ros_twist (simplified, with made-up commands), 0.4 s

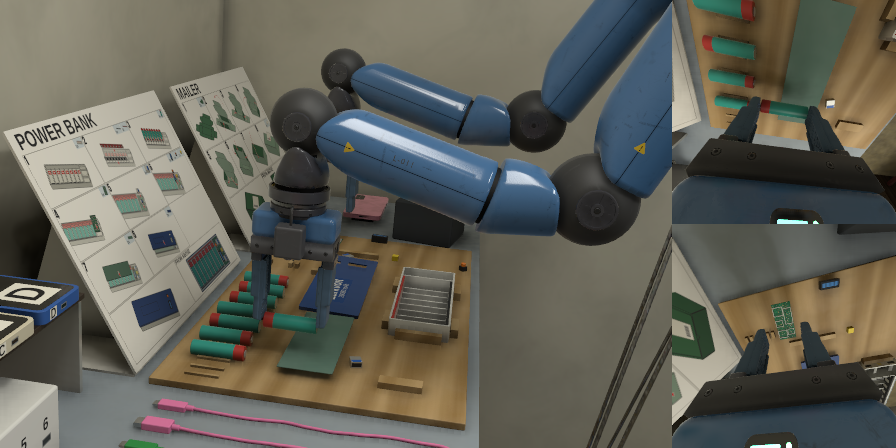R 570 -258 83, 0 0 -100, -100 6 0, 46. L 538 213 69, 1 0 -100, -100 0 -1, 64. Base. Camera 359 1089 435, 14 -95 -28, -98 -17 7

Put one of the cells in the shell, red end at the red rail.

right_twist: {linear: {x: 0.000, y: 0.000, z: 0.000}, angular: {x: 0.00, y: 0.00, z: 0.00}}
right_gripper: {position: 0.046}
left_twist: {linear: {x: -0.174, y: -0.140, z: 0.000}, angular: {x: 0.00, y: 0.00, z: 0.00}}
left_gripper: {position: 0.060}
cmd_vel: {linear: {x: 0.000, y: 0.000}, angular: {z: 0.000}}
